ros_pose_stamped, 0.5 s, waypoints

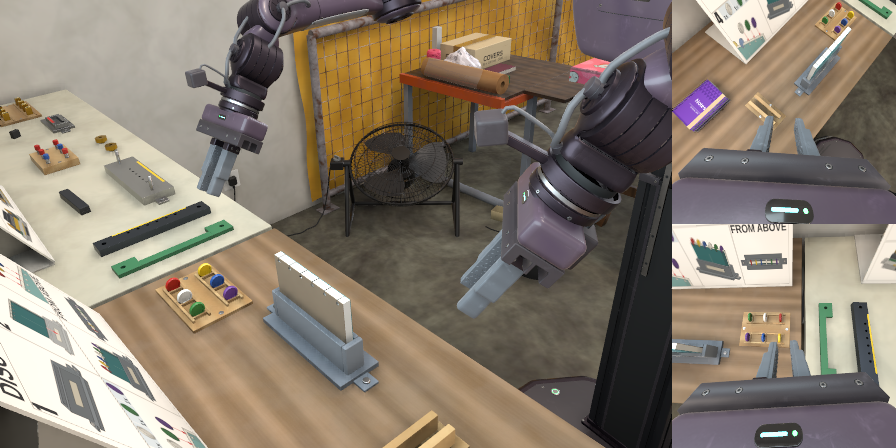R 631 -371 1006, 58 14 -80, 22 -97 0, 17. L 546 122 1059, 37 -39 -84, -74 -68 -1, 30. Base. Camera 870 437 1402, -43 -75 -51, -84 53 -7
right_pose: {position: {x: 0.6311, y: -0.3707, z: 1.0061}, orientation: {x: -0.943, y: -0.107, z: -0.313, w: 0.037}}
right_gripper: {position: 0.0171}
left_pose: {position: {x: 0.5455, y: 0.1221, z: 1.0588}, orientation: {x: 0.879, y: -0.387, z: 0.257, w: 0.109}}
left_gripper: {position: 0.0299}
base: {forward: 0.0000, left: 0.0000, turn_left: 0.000}

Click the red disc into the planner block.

right_pose: {position: {x: 0.7229, y: -0.3374, z: 0.9449}, orientation: {x: -0.956, y: -0.061, z: -0.285, w: 0.019}}
left_pose: {position: {x: 0.5447, y: 0.1229, z: 1.0590}, orientation: {x: 0.879, y: -0.387, z: 0.257, w: 0.109}}
base: {forward: 0.0001, left: 0.0001, turn_left: 0.000}
